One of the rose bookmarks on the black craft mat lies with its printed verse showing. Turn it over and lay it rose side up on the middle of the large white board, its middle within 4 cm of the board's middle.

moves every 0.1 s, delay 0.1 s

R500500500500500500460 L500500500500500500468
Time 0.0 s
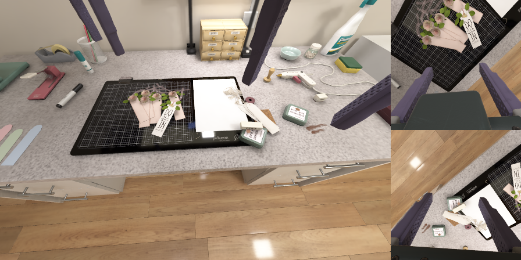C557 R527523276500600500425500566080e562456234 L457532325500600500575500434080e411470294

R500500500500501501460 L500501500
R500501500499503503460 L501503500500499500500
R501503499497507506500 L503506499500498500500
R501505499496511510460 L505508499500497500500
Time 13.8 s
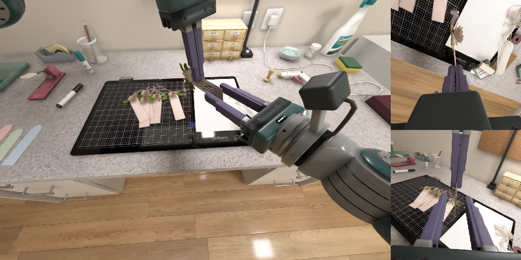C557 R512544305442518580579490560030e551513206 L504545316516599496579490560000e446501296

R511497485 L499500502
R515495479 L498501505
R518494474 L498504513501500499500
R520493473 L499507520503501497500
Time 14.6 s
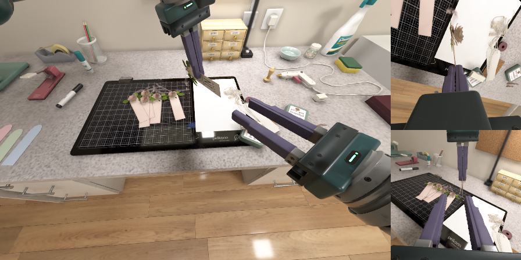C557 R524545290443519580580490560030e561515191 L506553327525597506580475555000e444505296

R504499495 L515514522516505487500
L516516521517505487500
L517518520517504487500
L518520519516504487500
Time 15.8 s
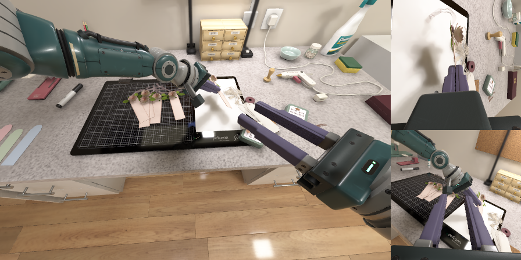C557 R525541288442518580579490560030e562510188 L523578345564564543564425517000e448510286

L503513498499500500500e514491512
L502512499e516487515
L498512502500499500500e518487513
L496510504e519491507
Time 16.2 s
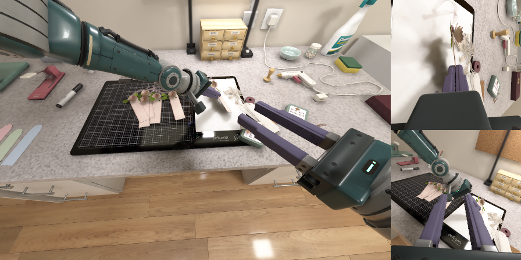C557 R525544289442518580580490560030e562514189 L524587345564564543563425517000e455511292

L498506502501500501500e514495503
hold
hold
hold
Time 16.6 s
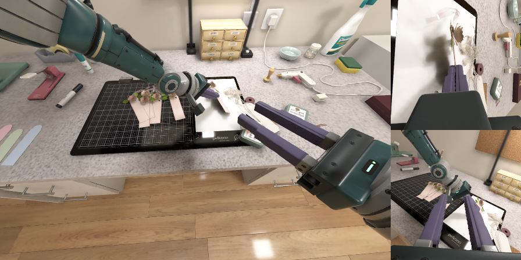C557 R525544289442518580580490560030e562514189 L523588346564563544564425516000e460508294

hold
hold
hold
L500501500500500500532
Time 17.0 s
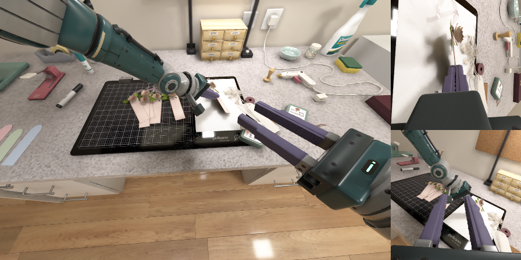C557 R525541288442518580579490560030e562510188 L523585346563564544564425517000e460504293

hold
hold
hold
hold
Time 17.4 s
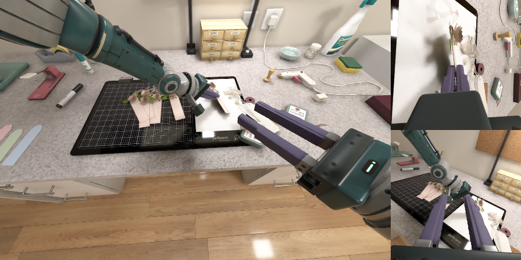C557 R525541288442518580579490560030e562510188 L523585346563563545564425516007e460505293

hold
hold
hold
hold
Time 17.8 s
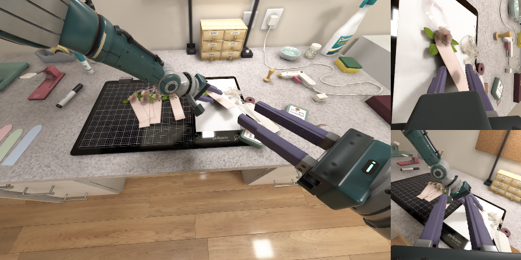C557 R525541288442518580579490560030e562510188 L523585346563564544564425517032e460504293

L498500498
L495500497
L492501494
L491500494
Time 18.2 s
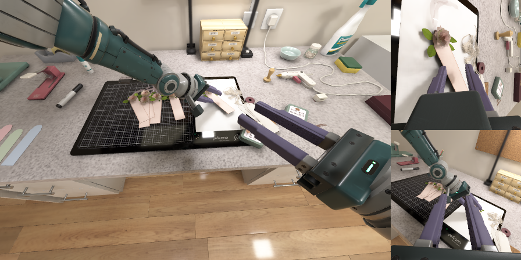C557 R525545289442518580580490560030e562514189 L522589345563564544564425517032e458509293

L493500491499500500500e480511489
L493499493e480515483
L491496491500501499500e479518476
L486493494e477516475
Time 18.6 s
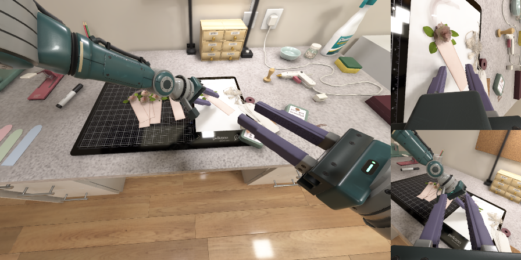C557 R525541288442518579579490560030e562510188 L519585341563564543564425517032e451509289

L484490494501499500500e476512477
L485487494e476508480
L486475492e473506479
L486464492e471503479
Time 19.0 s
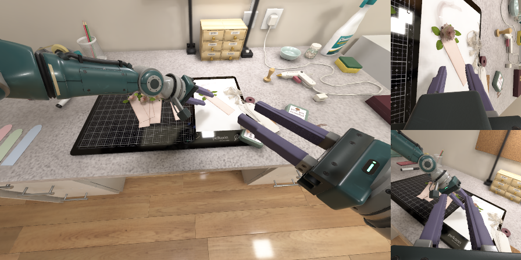C557 R525541288442518579579490560030e562510188 L513581338563564544564425517032e442514280

L488459495e474500483
L493464497
L498472499
L500482499
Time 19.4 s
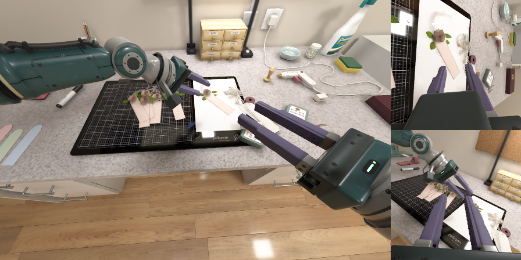C557 R525541288442518579579490560030e562510188 L509567336563564544564425517032e433514273

L501491499
hold
L500500500
hold
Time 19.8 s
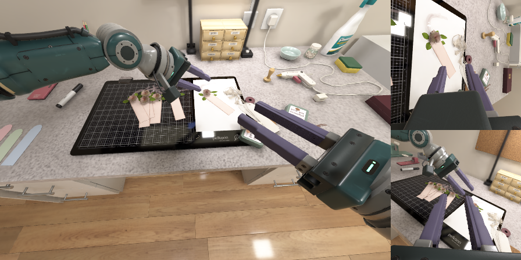C557 R525541288442518580579490560030e562510188 L509563336563564544564425517032e431514273

hold
hold
hold
hold
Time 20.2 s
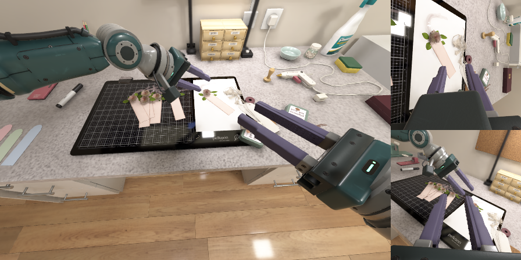C557 R525541288442518580579490560030e562510188 L509564336563564544564425517032e431514273

hold
hold
hold
hold
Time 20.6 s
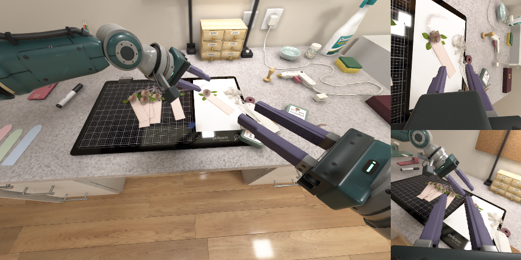C557 R525541288442518580579490560030e562510188 L509564336563564544564425517032e431514273

done
